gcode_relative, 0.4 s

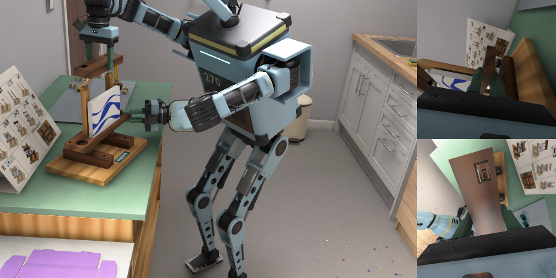R 569 -83 350, 0 0 -100, 55 -83 0, 60. L 447 -141 118, 89 -46 0, 0 0 -100, 20. Base. Camera 1156 1114 765, -60 -66 -45, -77 64 8

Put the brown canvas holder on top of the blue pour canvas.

T1 G91 G1 X-0.3 Y-0.4 Z-7.7 A-0.4 B0.3 C0.0 S49.7
T2 G91 G1 X0.0 Y0.0 Z0.0 A0.0 B0.0 C0.0 S13.8
